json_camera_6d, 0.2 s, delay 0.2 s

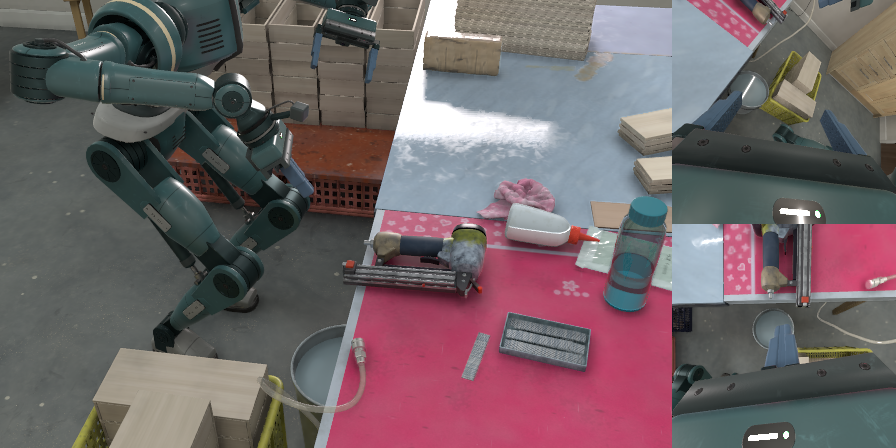R -54 -62 1329, 55 70 45, -1 55 -84, 0. L 12 -327 1617, -15 96 -24, -95 -21 -23, 110. Camera 919, -3 -79 -61
{"right": {"position": [-0.054, -0.062, 1.329], "rotation": [0.835, -0.453, -0.312, -0.014, 0.549, -0.836], "gripper": 0.000}, "left": {"position": [0.012, -0.327, 1.617], "rotation": [0.269, -0.198, -0.943, -0.951, -0.209, -0.228], "gripper": 0.110}}

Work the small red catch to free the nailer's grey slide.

{"right": {"position": [-0.013, 0.007, 1.321], "rotation": [0.892, -0.208, -0.402, -0.209, 0.600, -0.773], "gripper": 0.000}, "left": {"position": [0.013, -0.327, 1.617], "rotation": [0.269, -0.198, -0.943, -0.951, -0.210, -0.228], "gripper": 0.110}}
